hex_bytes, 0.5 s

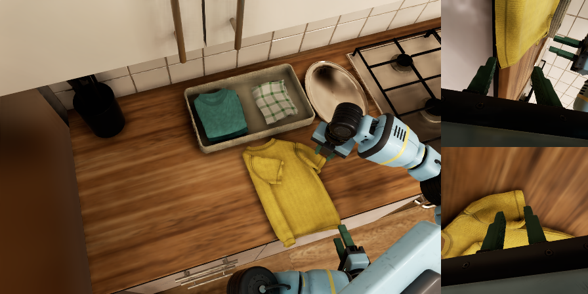R 326 972 430, 0 100 -1, 82 -1 -57, 29. L 352 1005 184, -7 42 90, -3 -91 42, 54. Base. Camera 1944, 0 91 42, 100 -1 0

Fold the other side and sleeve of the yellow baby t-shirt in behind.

7FE802885800800800BD87A871390F7F080F7FA75F800800800
